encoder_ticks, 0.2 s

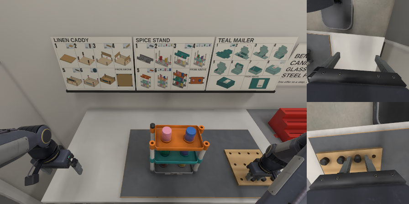R joints 33 35 -17 103 -8 29 -40, 341 -493 41, 0 0 -100, 0 100 0, 40. L joints -9 -1 -30 124 -25 52 -7, 298 347 218, 0 0 -100, 0 100 0, 110. Torso joints 586. Base. Head 0 41. Camera 56 0 788, 75 0 -66, 0 -100 0
2429,2452,1853,3215,1961,2374,1593,40,1947,2035,1704,3461,1767,2638,1971,110,586,0,0,2048,2049,2515

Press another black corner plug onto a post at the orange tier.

2431,2450,1855,3216,1962,2373,1591,0,1947,2035,1704,3461,1767,2638,1971,110,586,0,0,2048,2047,2516
